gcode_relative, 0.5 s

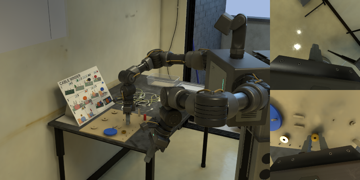R 516 -418 33, 0 0 -100, -21 -98 0, 25. L 507 291 202, 42 0 -91, 0 -100 0, 0. Base. Camera 699 1454 925, -11 -93 -34, -99 12 0

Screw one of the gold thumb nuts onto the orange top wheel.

T1 G91 G1 X-53.2 Y-53.9 Z49.2 A-0.9 B-6.2 C0.1 S0.4
